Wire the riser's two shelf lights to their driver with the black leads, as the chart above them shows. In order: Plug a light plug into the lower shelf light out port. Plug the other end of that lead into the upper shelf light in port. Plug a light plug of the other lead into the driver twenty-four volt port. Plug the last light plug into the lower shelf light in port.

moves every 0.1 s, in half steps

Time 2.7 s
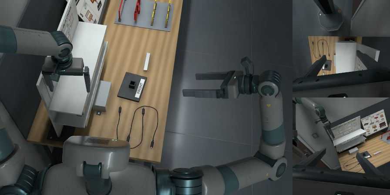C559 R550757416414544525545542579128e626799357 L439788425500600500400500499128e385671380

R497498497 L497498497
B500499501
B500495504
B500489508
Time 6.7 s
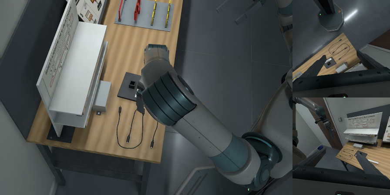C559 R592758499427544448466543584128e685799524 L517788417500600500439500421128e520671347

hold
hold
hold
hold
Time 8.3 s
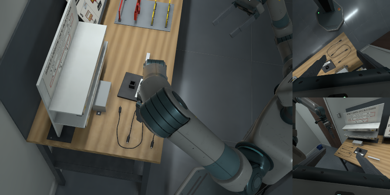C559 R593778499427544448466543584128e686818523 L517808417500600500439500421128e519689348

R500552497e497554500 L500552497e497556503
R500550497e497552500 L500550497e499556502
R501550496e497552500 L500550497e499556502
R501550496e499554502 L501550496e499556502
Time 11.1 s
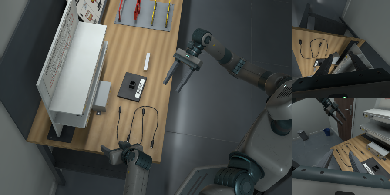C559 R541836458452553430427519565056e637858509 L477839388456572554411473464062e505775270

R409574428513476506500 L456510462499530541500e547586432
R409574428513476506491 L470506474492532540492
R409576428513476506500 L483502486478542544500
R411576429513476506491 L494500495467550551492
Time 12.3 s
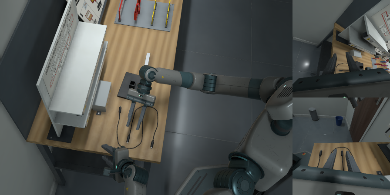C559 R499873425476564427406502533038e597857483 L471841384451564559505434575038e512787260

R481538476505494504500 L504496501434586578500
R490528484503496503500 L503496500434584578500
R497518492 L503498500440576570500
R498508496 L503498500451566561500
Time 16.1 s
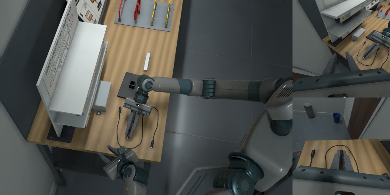C559 R495882423470565431408500539012e596861477 L471841384452564559577500563038e512787260

R495428601500542500500e535498548
R491436618500548500500
R485450629500550500500
R482458635500550500500
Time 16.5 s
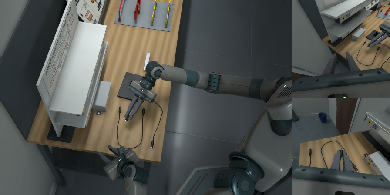C559 R493872442453566441422500562011e603860486 L471841384452564559577500563038e512787260

R481464639500550500500
R481466642500550500500e530492536
R484468642500550500500
R483468643500552500500
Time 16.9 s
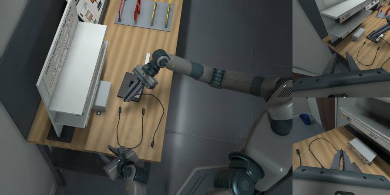C559 R490867465439566456442501581011e608859492 L471841384452564559577500563038e512787260

R483468643502552501500
R484466642502552501500
R486466643502552501500
R486466643502552501500e502480520
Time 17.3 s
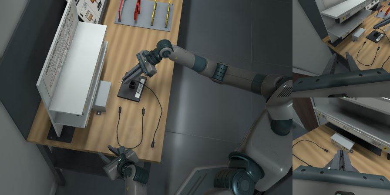C559 R488862488429566476468500595011e611856498 L471841384452564559577500563038e512787260

R486468643500550500500e494478516
R484468642501550498500e487474512
R479472632501548498500
R472474616503544500500
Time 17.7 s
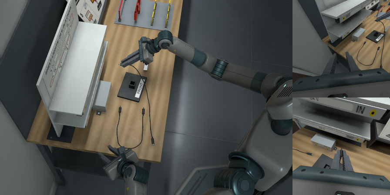C559 R485857511425566496495501600011e610852500 L471841384452564559577500563038e512787260

R465480591502536501500
R460482568502530501500
R460490547502522501500
R461492530502516501500
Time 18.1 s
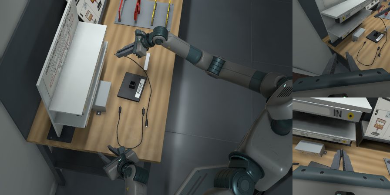C559 R478855522425566508511500599011e604847500 L471841384452564559577500563038e512787260

R469496518503510500500
R474496509500506500500
R483498504500504500500
R487496502
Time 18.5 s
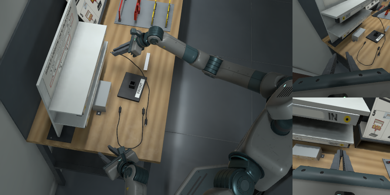C559 R473855524426566511515500599011e600844499 L471841384452564559577500563038e512787260

R493496502
hold
hold
hold
R498498499500500497500
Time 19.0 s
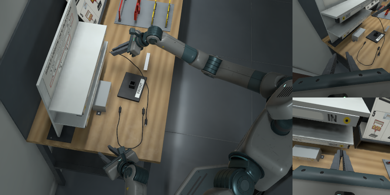C559 R472855525426566511515500599011e599843499 L471841384452564559577500563038e512787260

R493498499
R486496498501500496500
R482496500
R482496503
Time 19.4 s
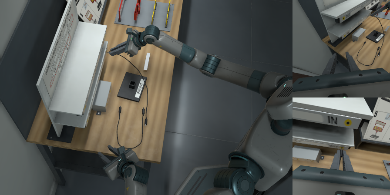C559 R470854524427568512515499599011e596841498 L471841384452564559577500563038e512787260

R483498504
R485498503
R485496503
R482496503
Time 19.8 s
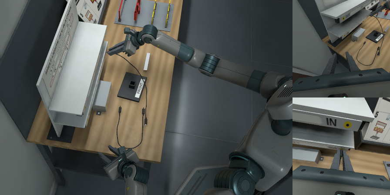C559 R468855525428569511515499599011e594838497 L472840384452564559577500563038e512787260

R479496503
R479496503
R480496504
R490496502
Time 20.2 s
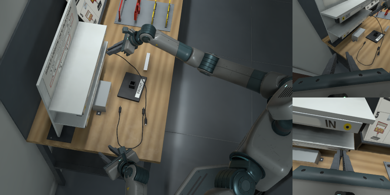C559 R466855525429569511515500599011e592836497 L472840384452564559577500563038e512787260

R496496502
R502496501
R504496501
R506496500
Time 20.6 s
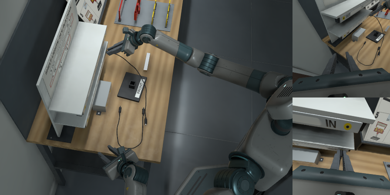C559 R466855525428569512515499599011e592837497 L471841384452564559577500563038e512787260

hold
hold
R503496500499500502500
hold
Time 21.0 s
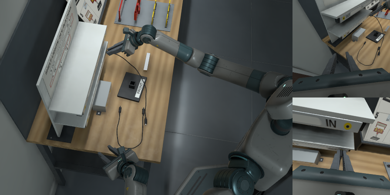C559 R466855525428568512515499599011e593838497 L471841384452564559577500563038e512787260

hold
hold
hold
R503496500500500500527
hold
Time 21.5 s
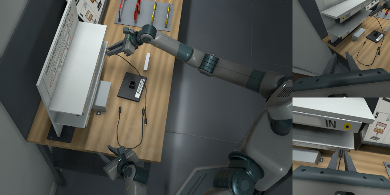C559 R466854525428568511515500599037e593838497 L471841384452564559577500563038e512787260

hold
hold
R506496500
R517482496e504506498
R533464489500498503500
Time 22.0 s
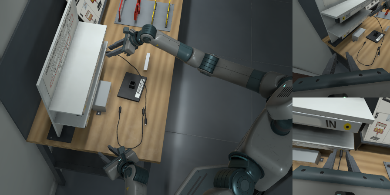C559 R467854525428568511515500599038e593838497 L471841384452564559577500563038e512787260

R552454470500486503500
R564454450499474502500
R570468428500462500500
R570484415498456499500
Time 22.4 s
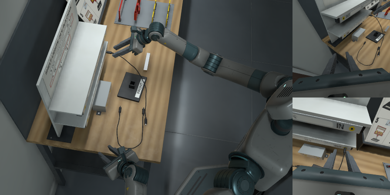C559 R476847518426567504505500600038e600841501 L471841384452564559577500563038e512787260

R568500405498452499500e541532511
R563510401498450499500
R563520401497450500500
R562524400497450500500
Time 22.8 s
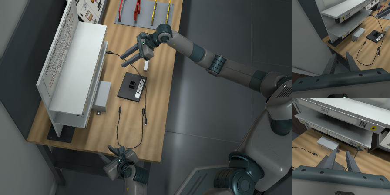C559 R486848503428568484478499598038e606847502 L471841384452564559577500563038e512787260

R563528401497450500500
R563530401499450502500
R562532403499450502500e523528491
R562536403498450499500e519528487
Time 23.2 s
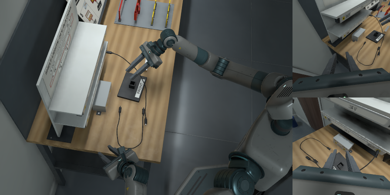C559 R495853487434567465453499588038e612852502 L471841384452564559577500563038e512787260

R562538406498450499500e515526486
R562540406498450499500e512524486
R562542409497450500500e512524486
R563544411497450500500e509524484
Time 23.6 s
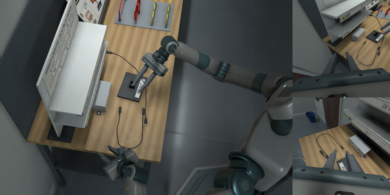C559 R505860471447567449431500572038e615856500 L471841384452564559577500563038e512787260

R561548413497450500500
R558548413500452500500
R549550421500454500500
R541546430500460500500
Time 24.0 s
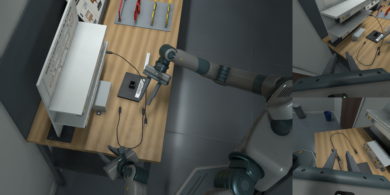C559 R514868457462567436414500551038e616860497 L471841384452564559577500563038e512787260

R530544447500468500500
R521540457498474499500
R513532472500482500500
R507524480
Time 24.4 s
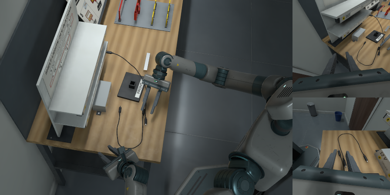C559 R517875449473567430407500536038e614861495 L471841384452564559577500563038e512787260

R505516488500494500500
R502510494
R503504497
hold
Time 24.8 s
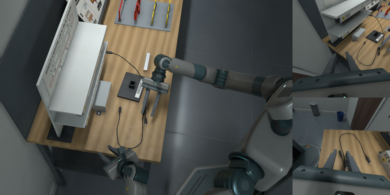C559 R517878447475567430406500533038e614862494 L471841384452564559577500563038e512787260

hold
hold
R501504496500500500486
R501512490
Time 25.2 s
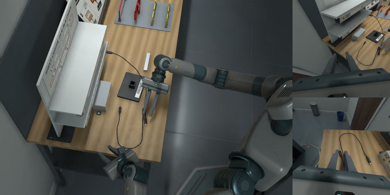C559 R517878447475567430406500533024e614862493 L471841384452564559577500563038e512787260

R499522483
R498528480e500518479
R498532480
R499530483
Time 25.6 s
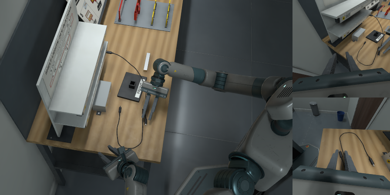C559 R517883444475567430406500533024e614864491 L471841384452564559577500563038e512787260

R499526486
R502518488
R506510492
R512506495
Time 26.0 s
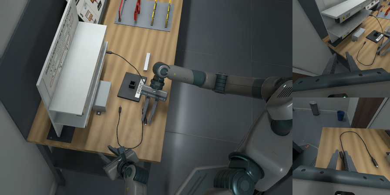C559 R517886442475567430406500533024e614866489 L471841384452564559577500563038e512787260

R517502496
R517502496
R514504496
R508508499
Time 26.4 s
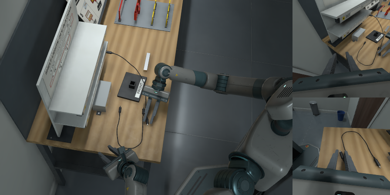C559 R519887441475567430406500534024e616867489 L471841384452564559577500563038e512787260

R506508500
R503506500
hold
R502502501502500501476
